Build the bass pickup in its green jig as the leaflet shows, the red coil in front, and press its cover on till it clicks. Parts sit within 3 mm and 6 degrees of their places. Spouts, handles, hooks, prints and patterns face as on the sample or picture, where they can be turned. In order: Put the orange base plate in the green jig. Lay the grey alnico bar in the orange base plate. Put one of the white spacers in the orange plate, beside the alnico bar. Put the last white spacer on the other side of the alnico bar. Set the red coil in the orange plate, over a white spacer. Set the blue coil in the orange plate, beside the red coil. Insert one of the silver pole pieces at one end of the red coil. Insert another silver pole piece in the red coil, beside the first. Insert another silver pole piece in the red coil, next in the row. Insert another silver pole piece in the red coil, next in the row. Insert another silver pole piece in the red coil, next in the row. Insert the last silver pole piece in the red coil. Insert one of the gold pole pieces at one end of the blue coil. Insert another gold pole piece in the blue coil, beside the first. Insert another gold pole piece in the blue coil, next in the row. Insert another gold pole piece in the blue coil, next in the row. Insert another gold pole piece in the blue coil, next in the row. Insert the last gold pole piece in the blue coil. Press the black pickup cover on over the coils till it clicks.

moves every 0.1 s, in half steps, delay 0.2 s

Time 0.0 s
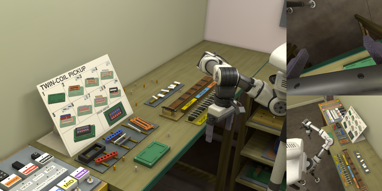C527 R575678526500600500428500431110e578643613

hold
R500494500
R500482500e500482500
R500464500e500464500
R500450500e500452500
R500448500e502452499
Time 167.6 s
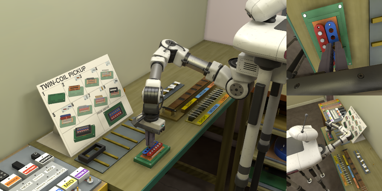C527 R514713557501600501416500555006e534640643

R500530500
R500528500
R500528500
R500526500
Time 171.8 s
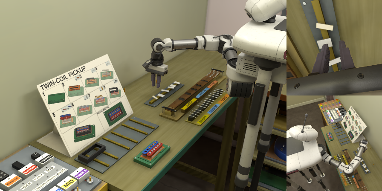C527 R525708692501600500416501555020e614648696

R507500614
R507502614
R508508610
R508516601
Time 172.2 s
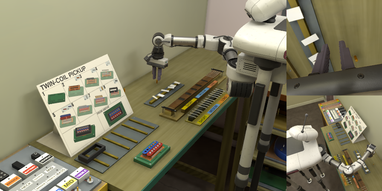C527 R527708716501600499416501555020e615650697

R505526581
R503534557
R500536531
R499530511
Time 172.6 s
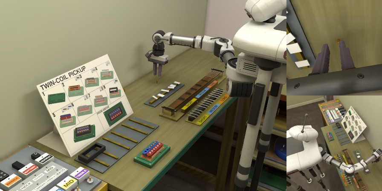C527 R528712735501600499416501555020e611653697

R498516501
hold
R500500500
hold
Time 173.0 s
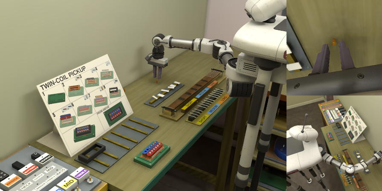C527 R528717737501600500416501555020e609657697

R500502500
R500510500
R500518500
R500520500
R500514500
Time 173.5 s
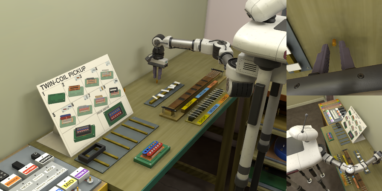C527 R529719737501600500416500555020e609657698

R500508500
R500502500
hold
R500498500500500500480
